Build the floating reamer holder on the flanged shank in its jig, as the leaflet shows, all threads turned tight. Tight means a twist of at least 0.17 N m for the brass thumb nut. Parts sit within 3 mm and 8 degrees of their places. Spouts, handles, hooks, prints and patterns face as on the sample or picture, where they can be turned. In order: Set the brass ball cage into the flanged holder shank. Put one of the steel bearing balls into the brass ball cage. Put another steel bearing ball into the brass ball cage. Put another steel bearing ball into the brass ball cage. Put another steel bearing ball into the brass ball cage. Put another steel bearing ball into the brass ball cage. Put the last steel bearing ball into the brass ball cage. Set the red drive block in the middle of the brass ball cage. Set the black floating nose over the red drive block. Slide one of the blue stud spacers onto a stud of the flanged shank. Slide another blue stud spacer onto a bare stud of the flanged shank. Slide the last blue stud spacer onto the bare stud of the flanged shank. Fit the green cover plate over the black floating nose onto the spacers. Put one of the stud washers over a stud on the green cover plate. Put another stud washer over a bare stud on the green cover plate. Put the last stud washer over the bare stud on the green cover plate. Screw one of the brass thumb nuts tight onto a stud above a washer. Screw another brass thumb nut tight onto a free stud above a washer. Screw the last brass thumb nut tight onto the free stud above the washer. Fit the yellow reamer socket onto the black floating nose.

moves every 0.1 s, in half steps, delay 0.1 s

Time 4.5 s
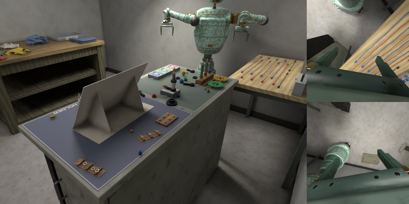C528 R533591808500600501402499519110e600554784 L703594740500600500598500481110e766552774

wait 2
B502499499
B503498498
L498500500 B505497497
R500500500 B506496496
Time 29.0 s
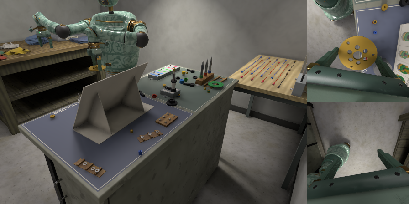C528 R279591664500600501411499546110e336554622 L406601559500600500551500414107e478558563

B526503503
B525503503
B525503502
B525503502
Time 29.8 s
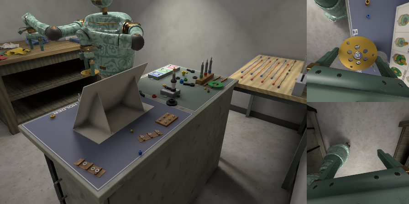C528 R272592642500600501410499544110e330554603 L401601540500600500553500415107e473558546

B522503503
B521502503
B521502502
B521503502
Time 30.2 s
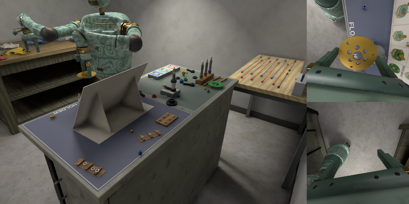C528 R269591631500600501410499544110e327554591 L398601529500600500553500416107e470558535

B520503502
B519502502
B519502502
B518502502
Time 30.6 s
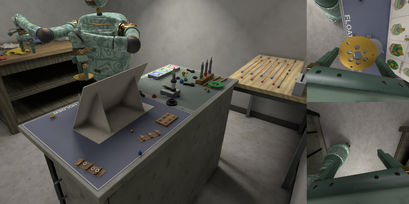C528 R266591622500600501410499543110e325554582 L396601521500600500554500416107e468558527

B517502502
B517502502
B517502502
B516502502
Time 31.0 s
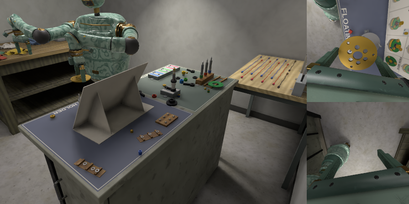C528 R264591614500600501409499542110e322554574 L395601514500600500555500416107e466558520

B515502501
B514502501
B513502502
B513501502
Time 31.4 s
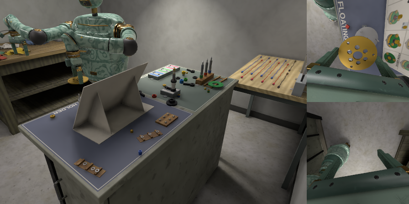C528 R262592608500600501409499542110e321554569 L393601508500600500555500416107e465558516

B512501501
B511501501
B510502501
B510501501
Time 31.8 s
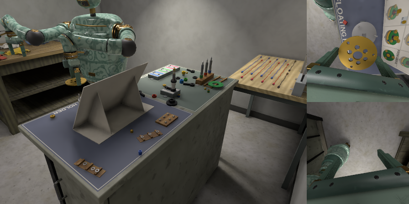C528 R260592602500600501409499542110e320554563 L392601503500600500555500417107e464558510

B509501501
B508501501
B508501501
B507501501
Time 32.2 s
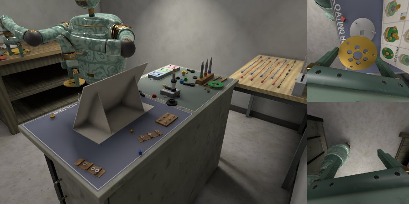C528 R259592598500600501409499541110e319554559 L391601499500600500555500417107e463558507

B506501501
B505501500
B504500500
B504500500
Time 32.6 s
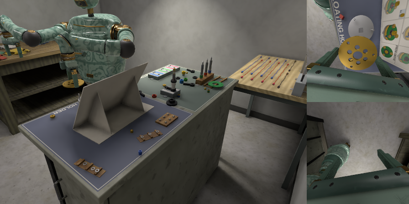C528 R259591596500600501409499541110e318554557 L391601497500600500556500417107e462558505

hold
B502500500
hold
hold
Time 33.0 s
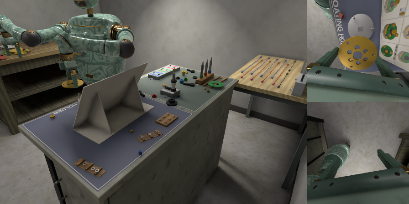C528 R258591595500600501409499541110e318554556 L391601496500600500556500417107e462558504

hold
L504510504
L506528506
L506548508
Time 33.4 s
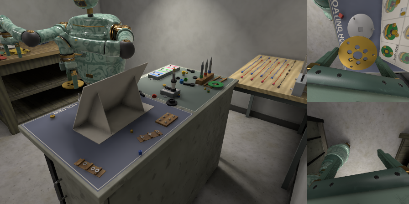C528 R258592595500600501409499541110e318554556 L391604497500600500556500417107e463560504

L506560508500498500500
L504552506
L502536504
L502516502
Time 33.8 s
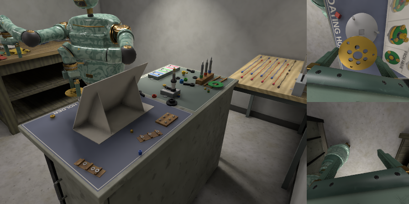C528 R258591595500600501409499541110e318554556 L392616498500600500556500417107e464567505

hold
hold
hold
L508496506
L516496512
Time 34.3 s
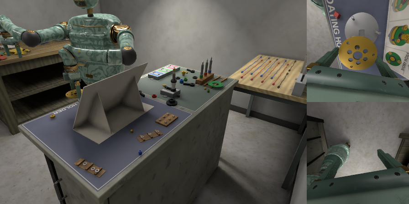C528 R258592595500600501409499541110e318554556 L392616498500600500556500417107e465567505

L528496522
L538498528
L542498530
L538498528
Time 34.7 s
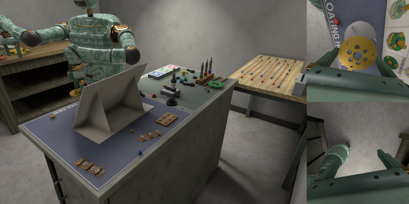C528 R258592595500600501409500541110e318554556 L399616503499600499556500417107e472567507

L526502520
L514504510
L506502504
hold
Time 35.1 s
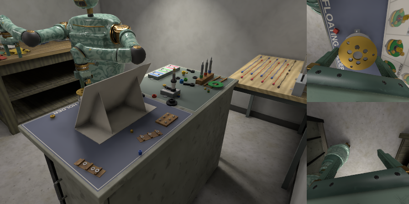C528 R258592595500600501409499541110e318554556 L404617506500600500556500417107e476567508

hold
hold
L500502502e498510502
L500506502
L502510502
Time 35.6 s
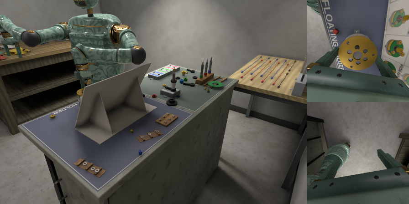C528 R258591595500600501409499541110e318554556 L404618506500600500556500417107e476568509

L502510500
L500516500
L500522500
L500524502
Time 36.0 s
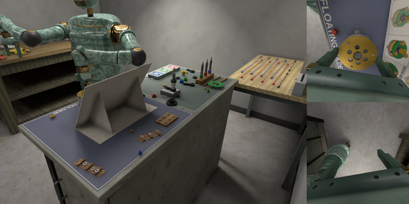C528 R258592595500600501409499541110e318554556 L404622506500600500556500417107e476571509

L502524502
L502520500
L500514500
hold
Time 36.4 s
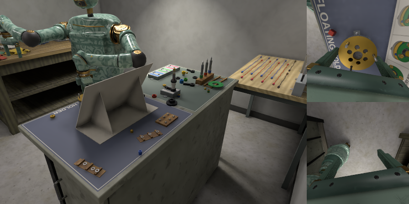C528 R258592595500600501409499541110e318554556 L404627506500600500556500417107e476574510

L500500502
hold
hold
Le500488496
Le500466490
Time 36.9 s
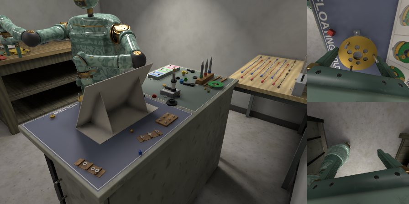C528 R258591595500600501409499541110e318554556 L404628506500600500556500417107e476573510

Le498450488
Le496442488
Le490440488
Le490442490
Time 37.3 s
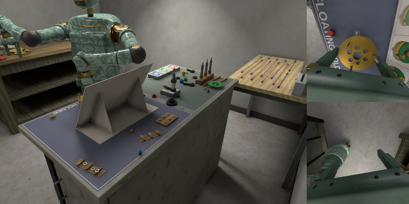C528 R258591595500600501409499541110e318554556 L404628506500600500556500417107e475561507

Le486440492
Le484440494
Le480442496
L500498500e484458498
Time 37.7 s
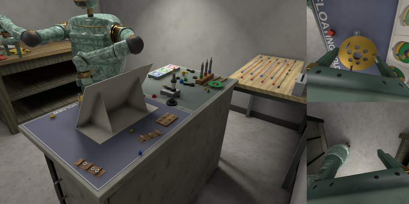C528 R258591595500600501409499541110e318554556 L404628506500600500556500417107e472548506

Le492478500
hold
hold
hold
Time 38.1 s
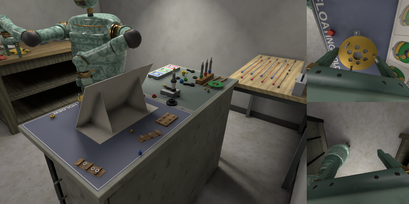C528 R258591595500600501409499541110e318554556 L404628506500600500556500417107e471546506

L500498500500500500510
hold
hold
L500490502
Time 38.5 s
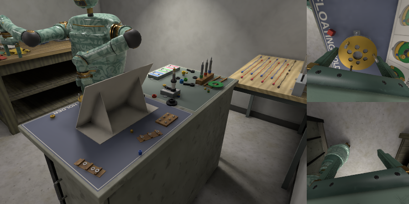C528 R258591595500600501409499541110e318554556 L404628506500600500556500417110e471546506

L502476502
L502454500
L502432498
L514418494500492500500
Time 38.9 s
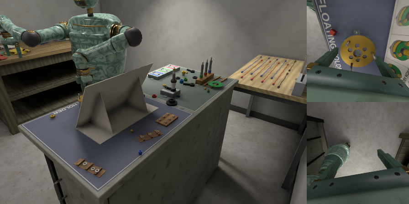C528 R258591595500600501409499541110e318554556 L404620506500600500556500417110e473540507

L528412486500482500493
L546418476500474500500
L560430470500468498494
L566436468502462498500
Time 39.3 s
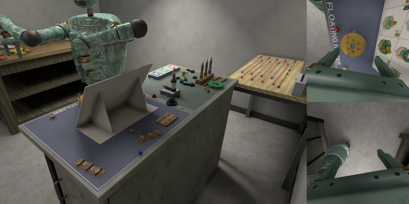C528 R258592595500600501409500541110e318554556 L411602502499600499568500427098e483532513

L568440468502462498494
L570442470500462498500
L572442470500462500493
L574444466500462498500
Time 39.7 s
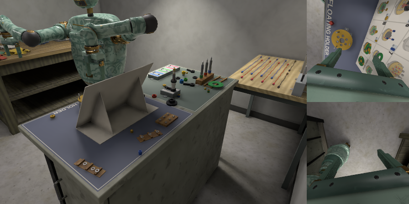C528 R258592595500600501409500541110e318554556 L426589495499600500586500449085e495530521

L578446462500462498492
L580448458500462498500
L586448454500464498491
L588454450500466498500e522512518
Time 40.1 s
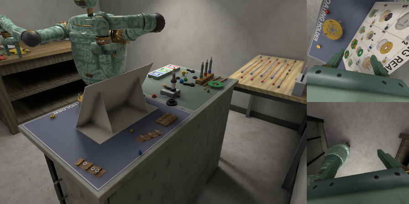C528 R258592595500600501409500541110e318554556 L442577487499600500597501474068e503530528

L588464446500468498490
L588476440500470498500
L588486436500470498491
L588506438500470498500
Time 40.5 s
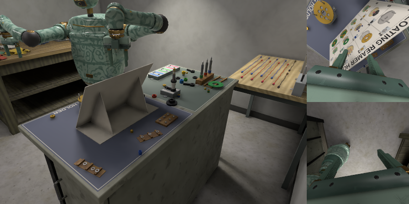C528 R258591595500600501409499541110e318554556 L461570474499600500600501497049e505532529

L588526440500470496492
L584548450498468496500
L580564460498468498494
L574578474498466498500
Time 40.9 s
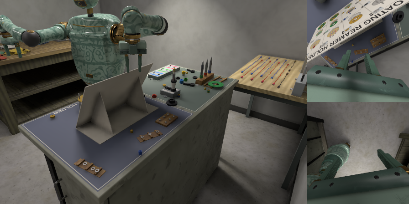C528 R258592595500600501409500541110e318554556 L479577462499600500598501520035e506536528

L566586486498464498495
L560592498500464498500
L556596506500464498500
L550598512498466498500
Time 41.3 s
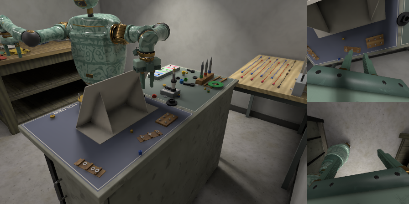C528 R258591595500600501409499541110e318554556 L492596460500600501589500545030e509544530

L546596518498466498492
L544596524498466500500
L540596526498466500500
L532590520500472500500
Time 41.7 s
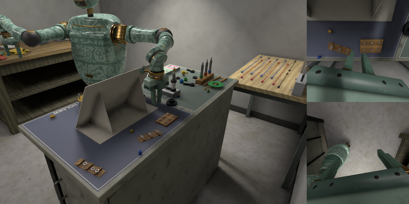C528 R258591595500600501409499541110e318554556 L502618464500600500575500566022e513551535

L524582516500480500500
L512560508
L504538504
L500518502e498510500
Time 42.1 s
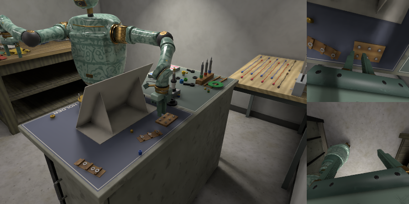C528 R258591595500600501409499541110e318554556 L506634466500600500566500575022e512553533

hold
hold
hold
L494506508
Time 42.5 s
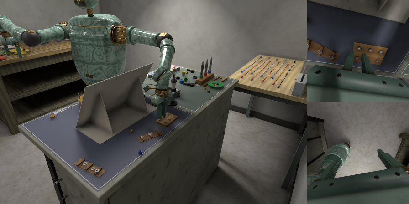C528 R258591595500600501409499541110e318554556 L506635466500600500566500575022e512554534

L488516514
L492522512
L496522506
L500520504
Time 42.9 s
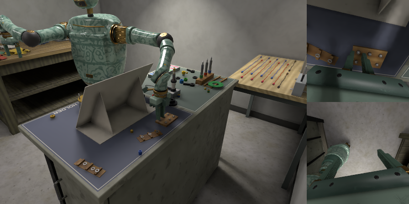C528 R258591595500600501409499541110e318554556 L505638468500600500566500575022e513555534

L500516502
L500508500
hold
hold
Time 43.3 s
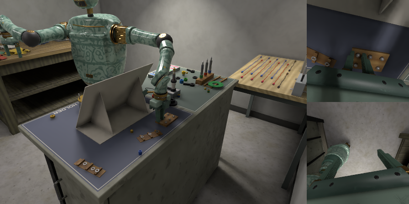C528 R258591595500600501409499541110e318554556 L505641468500600500566500575022e512555533

L500502500500500500478
hold
hold
hold
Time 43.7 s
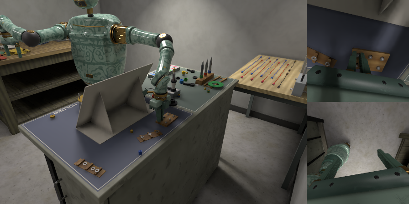C528 R258592595500600501409499541110e318554556 L504641468500600500566500575010e512555533

hold
hold
L500488502
L500470502
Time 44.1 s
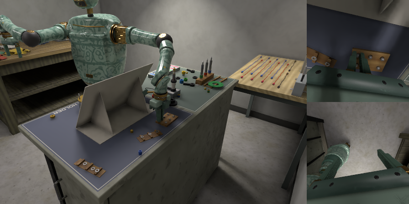C528 R258592595500600501409499541110e318554556 L504641468500600500566500575010e513555534

L498442498500502500500
L496418496500506500500
L492402488500518500500
L486396480502530500500
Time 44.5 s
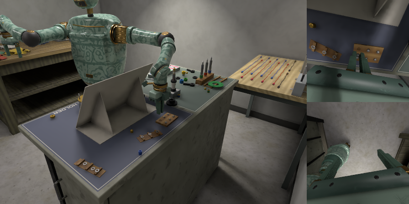C528 R258591595500600501409499541110e318554556 L504624467500600499571501570010e515553537

L478392478502534500500
L472394484502532500500
L464394492500530500500
L458396502500530500500
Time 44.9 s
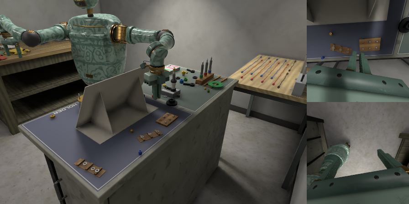C528 R258591595500600501409499541110e318554556 L498601464500600499586501552010e513550535

L448400510502528500500
L440408516502524500500e486468490
L432416522502522500500
L422424530502522500500
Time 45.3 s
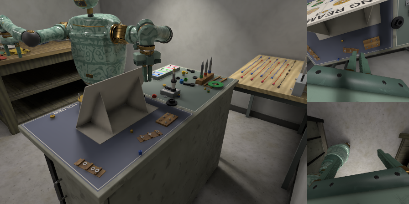C528 R258591595500600501409499541110e318554556 L486581467500600499594500534010e511544533

L412440536500522500500
L404456539500522500500
L398476541502522500500
L396494541502522502500
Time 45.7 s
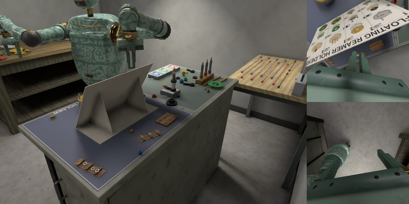C528 R258591595500600501409499541110e318554556 L466571475501600499598499519010e508538530

L396512543502522502500
L398528543502522502500
L402540543502524502500
L406548541502524502500
